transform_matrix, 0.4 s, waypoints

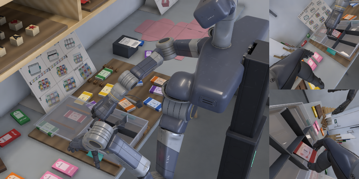R 475 153 76, 49 2 -87, -2 100 1, 46, tips 15 15 124, 24 76 126, 7 76 125, -10 43 55, -22 42 51. L 342 402 173, 0 0 -100, -94 34 0, 96, tips 15 12 123, 21 -106 124, 4 -106 125, -13 -107 122, -28 -104 102. Base. Camera -250 1098 1188, 39 -68 -62, -87 -50 0
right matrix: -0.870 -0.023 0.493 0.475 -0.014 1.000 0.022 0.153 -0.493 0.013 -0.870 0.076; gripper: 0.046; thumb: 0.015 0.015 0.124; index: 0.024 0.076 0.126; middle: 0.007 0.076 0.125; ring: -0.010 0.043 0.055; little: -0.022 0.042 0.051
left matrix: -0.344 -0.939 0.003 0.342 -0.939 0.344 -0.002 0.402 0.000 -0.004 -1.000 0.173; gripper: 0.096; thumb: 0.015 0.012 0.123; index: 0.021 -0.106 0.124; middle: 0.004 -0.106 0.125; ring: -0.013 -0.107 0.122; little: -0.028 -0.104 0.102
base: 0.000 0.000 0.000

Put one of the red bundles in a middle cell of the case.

right matrix: -0.870 -0.023 0.492 0.475 -0.014 1.000 0.022 0.153 -0.493 0.012 -0.870 0.075; gripper: 0.054; thumb: 0.015 0.010 0.124; index: 0.024 0.080 0.126; middle: 0.007 0.080 0.125; little: -0.021 0.042 0.051
left matrix: -0.344 -0.939 0.004 0.342 -0.939 0.344 -0.001 0.402 0.000 -0.004 -1.000 0.173
